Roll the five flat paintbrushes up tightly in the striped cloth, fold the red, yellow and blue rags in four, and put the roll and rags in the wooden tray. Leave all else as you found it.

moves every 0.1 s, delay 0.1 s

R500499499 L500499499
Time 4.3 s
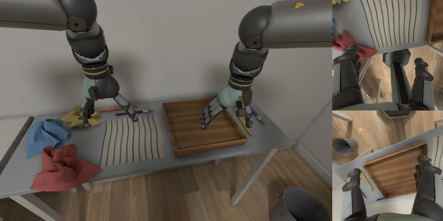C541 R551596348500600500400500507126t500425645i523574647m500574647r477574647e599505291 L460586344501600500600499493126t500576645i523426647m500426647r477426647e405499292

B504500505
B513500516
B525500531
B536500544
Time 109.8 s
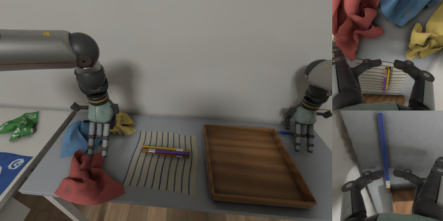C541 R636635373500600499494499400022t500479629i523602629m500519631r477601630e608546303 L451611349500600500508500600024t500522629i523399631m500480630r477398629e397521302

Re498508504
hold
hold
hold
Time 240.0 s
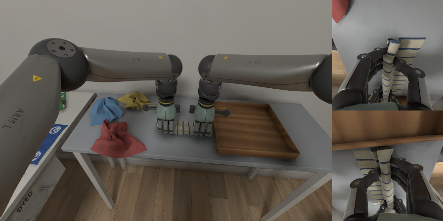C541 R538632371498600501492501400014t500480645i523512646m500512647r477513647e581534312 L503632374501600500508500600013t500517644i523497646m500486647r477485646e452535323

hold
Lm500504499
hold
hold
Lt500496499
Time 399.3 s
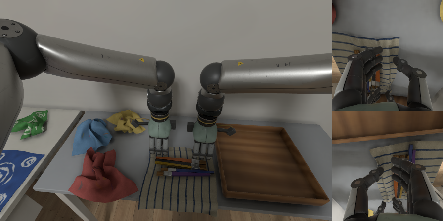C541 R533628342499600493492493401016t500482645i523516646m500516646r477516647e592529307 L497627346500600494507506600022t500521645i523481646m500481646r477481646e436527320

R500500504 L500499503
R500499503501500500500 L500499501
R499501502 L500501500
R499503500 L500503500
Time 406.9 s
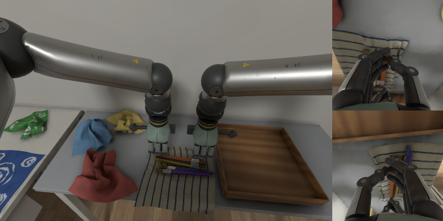C541 R533626339501600500492500400000t500494645i523503647m500508648r477504646e594528306 L497626342500600499508501600000t500505644i523498646m500492648r477497646e432526319

R499494492e499490497 L500494492501500500500
R499494492t500501500e499491497 L499494492
R499494492t500500499m500496498r500501500e500491497 L499495492
R499494492r500501500e500493497 L499495492t500499499
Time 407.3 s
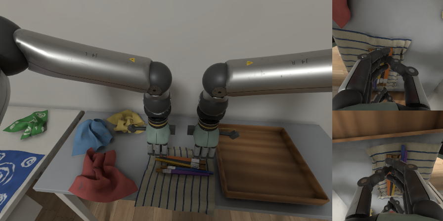C541 R533624336501600500492500400000t500495645i523503647m500509649r477503646e594524305 L496623339500600500508500600000t500506645i523497646m500492648r477497646e431524319

R499494493 L499494493
R499495493t500501500i500499500m500495498r500499500 L499495493
R500495494t500502500 L500495494
R500497495 L500496495
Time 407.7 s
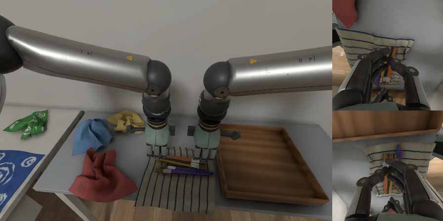C541 R532621333501600500492500400000t500495644i523503647m500508648r477503646e595522303 L496621336500600500508500600000t500506644i523497646m500492648r477497646e430523318

R500498496t500501500
Ri500501500
Rt500500499m500496498r500501500
hold
hold
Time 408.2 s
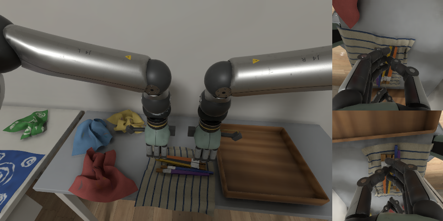C541 R532621332501600500492500400000t500495644i523503647m500509648r477503646e595521303 L496621335500600500508500600000t500506644i523497646m500492648r477497646e430522318

Rt500502500i500499500m500495498r500499500 L500499498
Rt500502500
Rt500502499i500499499
Rt500501499 Lm500504498
Rm500496498
Rm500495498
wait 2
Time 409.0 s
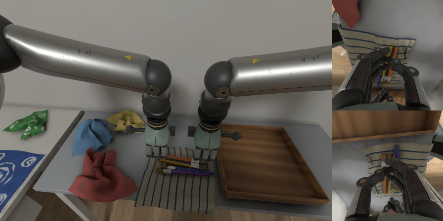C541 R532621332501600500492500400000t500494644i523502646m500508648r477502646e595521303 L496620335500600500508500600000t500506644i523497646m500492648r477497646e430522318

R500499500t500499500i500502501m500497499r500502500 L499500500t500501499i500499500m500503498r500499499
R501500501t500494501i500507501m500502499r500507500 L499500502499500500500t500506500i500494500m500498498r500494500
R502501504t500489501i500511501m500507499r500511500 L499501505t500511501i500489501m500493499r500489501
R503502506499500501500t500490501i500510501m500507499r500510501 L499501508499500500500t500511501i500490501m500493500r500490501
R503502508498500501500i500507500 L499501510498500500500t500507500
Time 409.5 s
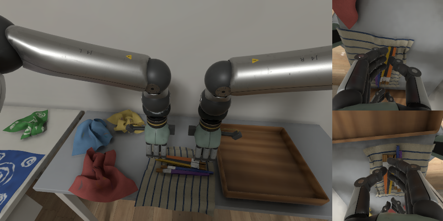C541 R533621334501600499492499400006t500488645i523510646m500512647r477510646e595522303 L496621337500600499508501600006t500512644i523490646m500488647r477490647e430523318

R504502509r500503500 L498502512t500503500i500497500m500498500r500497500
R504502510499500500500 L498503513498500500500
R504502510498500500500 L498503513498500500500
R504504510498500500500t500501500m500499500 L498504513t500499501
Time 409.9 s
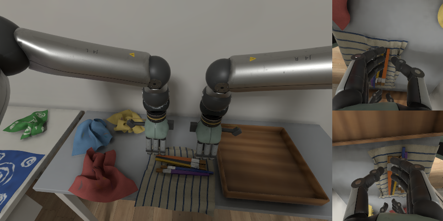C541 R535623338500600497492497400015t500483645i523514646m500515647r477514646e595523304 L495622342500600496508504600014t500517644i523486647m500485647r477486647e431524319

R504506509 L498505512499500500500
R502508508499500500500 L499507509
R501510506 L500510506
R500512505 L500512505e507506503
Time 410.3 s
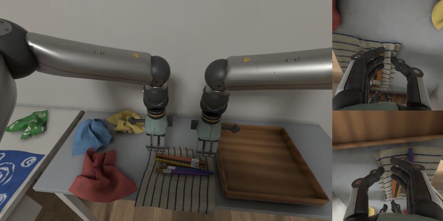C541 R536626342500600494492494400013t500484645i523515646m500514647r477514646e593525305 L495625347500600494508506600013t500516645i523486647m500485647r477486647e433526320

R501513504 L500513504
R501512502 L501511502
R500511499 L500511499
R499507499 L500508498
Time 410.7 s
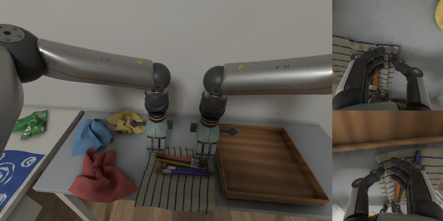C541 R536632344500600494492494400013t500484645i523515646m500514647r477514646e592529307 L495631349500600494508506600013t500516645i523486647m500485647r477486647e434529321

R499504499 L499505498
hold
R500500498
R500500499 Lt500501500
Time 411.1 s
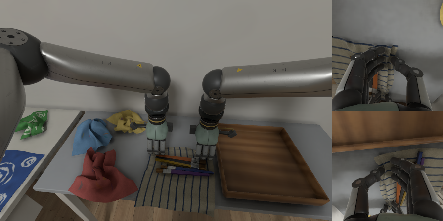C541 R536633344500600494492494400013t500484645i523515646m500514647r477514646e592530308 L495633349500600494508506600013t500516645i523486647m500485647r477486647e434530321

hold
Rt500499500
L500501499
R500501499 Lt500501500
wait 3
Rt500498501 Lt500499500i500502500m500503500r500503500
L500500499t500495498i500503499m500504499r500503499
L500498499t500483492i500509496m500510496r500509496
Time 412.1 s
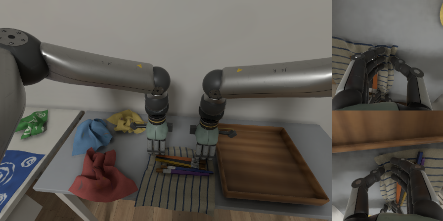C541 R536634344500600495492495400012t500485644i523515646m500514647r477514646e592530308 L495633349500600495508505600011t500516645i523487646m500486647r477487647e434530322

L500497500t500473486i500514494m500515494r500515494
L500496499499500500500t500477487i500513495m500513494r500513494
Lt500484491i500507497m500512495r500508497
Rt500497501 L500498498498500500500t500494498i500502500m500510496r500501500
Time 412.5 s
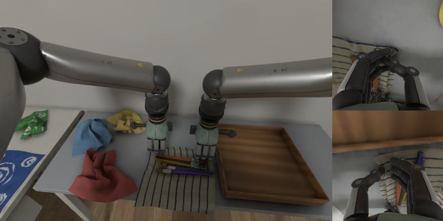C541 R536634344500600495492495400012t500485644i523515646m500514647r477514646e592530308 L495632349500600493508507599000t500498637i523500641m500490646r477501641e435530321

Lt500500502i500497503m500509498r500497503
Rt500497502 L499501498t500504504i500495504m500507498r500495504
L499502498t500515507i500489505m500501500r500488505
L500502498m500500499
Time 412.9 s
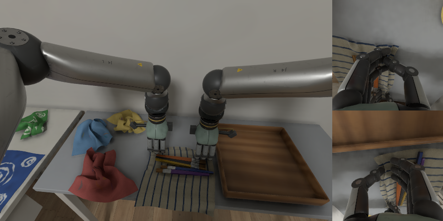C541 R536634344500600495492495400012t500484645i523515646m500514647r477514646e592530308 L495632348500600492508508599000t500500639i523497644m500489647r477498644e435530321

L500501499r500493502
hold
R500499499
Rt500496501
Lt500502501
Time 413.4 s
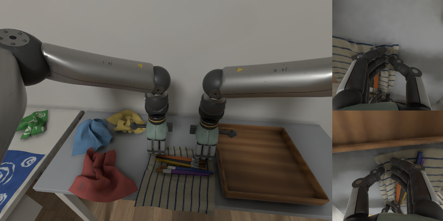C541 R536633344500600495492495400014t500483646i523515646m500514647r477514646e592530308 L495633348500600492508508599005t500512644i523489647m500489646r477490646e435531322

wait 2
Rt500499500 Lt500502501
R500501499 L500500499
Rt500500499 L500501499
R500501499 Lt500502501
hold
Rt500501500 L500502499
R500501499
Rm500498499 Lt500503502
Rt500504498i500497499m500496498r500497499
Rt500507497i500496498m500495498r500496498
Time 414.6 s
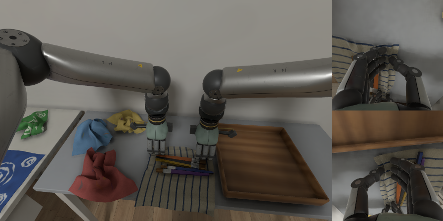C541 R536634344500600495492495400012t500484644i523515646m500514646r477514646e592530308 L495633348500600492508508599005t500512645i523489647m500489646r477490646e435531322

Ri500496499r500496499
Rt500504499
Rm500499500 Lt500504502
Rt500499501
Ri500501501m500500501r500501501 Lt500505501r500499500
R500499499t500496502i500503501m500503501r500504501 L500501497t500509501i500496500m500496500r500495500
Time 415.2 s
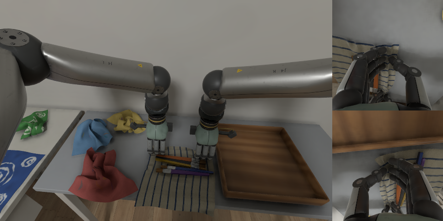C541 R536634344500600494492494400002t500490642i523510645m500509645r477510645e592531308 L495633348500600492508508599005t500512645i523489647m500489646r477489646e435531322

R500498498t500489502i500510501m500511501r500510501 L500501496t500514501i500492500m500493500r500492500
R500498497499500500500t500484502i500515501m500516501r500515501 L499501496t500518501i500490500m500490500r500490500
Rt500485501i500514500m500515500r500514500 L499501497t500521500i500489500m500488500r500489500
R499499498500500500500t500489500m500509500r500509500 L499501497t500523499i500488500m500488500r500486500
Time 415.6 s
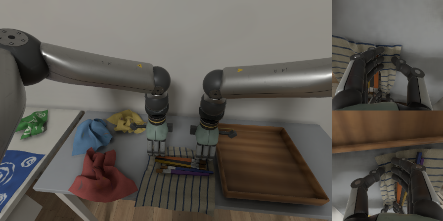C541 R536633343500600494492494400019t500481644i523519646m500518646r477518646e592530308 L495633347500600492508508599019t500520645i523483647m500483646r477483646e434531322

Rt500491500i500504500 Lt500520499
R500500498 L500501497t500515499i500495500r500494500
Rt500497500 L500501497501500500500
R500500497t500499501 L499501497t500505501r500497501
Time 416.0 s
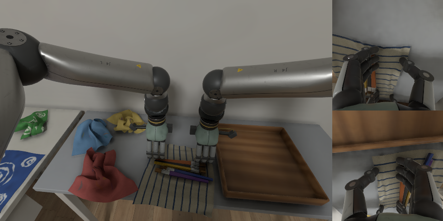C541 R536633343500600494492494400039t500470644i523527646m500527646r477526646e592530308 L495633347500600492508508599048t500538644i523472647m500472646r477472646e434531321

L499501497t500501501
R500501499 L499501497t500498501
R500502500 L499501496t500495501
R500502500500500500500 Lt500494501
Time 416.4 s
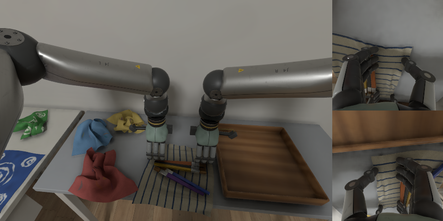C541 R536633343500600494492494400040t500470645i523527647m500527646r477527646e593530308 L495633346500600494508506599052t500541644i523471647m500471646r477471646e433531321

R500502501 Lt500493501
R500501501500500500500t500500501 Lt500493501r500498501
R500501501 L499502499500500501500t500493501
Lt500494501
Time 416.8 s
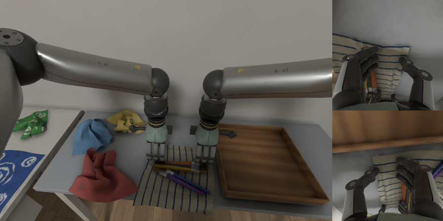C541 R536633343500600495492495400038t500472645i523527647m500527646r477527646e593530308 L495633346500600494508506600046t500535645i523471647m500471646r477470647e433530321

R500502500 Lt500495500r500501500
Rt500497500 Lt500496500
hold
hold
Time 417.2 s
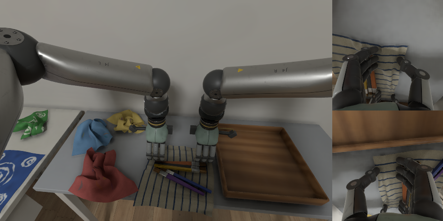C541 R536633344500600495492495400037t500473645i523527647m500527646r477527646e593530308 L495633346499600495508505600041t500530645i523471647m500471646r477470647e433530321

Rt500496501
Lt500499499r500501499
R500501499t500495501i500501500m500501500r500501500
R500498499t500490501i500504500m500505500r500505500
